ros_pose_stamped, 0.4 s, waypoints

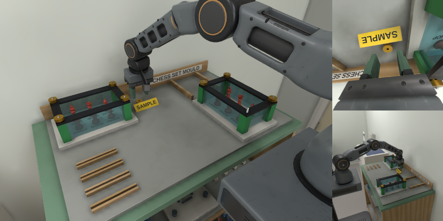R 684 141 70, 17 0 -98, 0 100 0, 44. Base. Camera 11 418 495, 70 -41 -58, -52 -85 -1
pose: {position: {x: 0.6842, y: 0.1412, z: 0.0703}, orientation: {x: -0.001, y: 0.996, z: 0.002, w: 0.088}}
gripper: {position: 0.0439}
base: {forward: 0.0000, left: 0.0000, turn_left: 0.000}

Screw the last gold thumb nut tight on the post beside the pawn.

pose: {position: {x: 0.6879, y: 0.1418, z: 0.0320}, orientation: {x: -0.002, y: 0.999, z: 0.001, w: 0.052}}
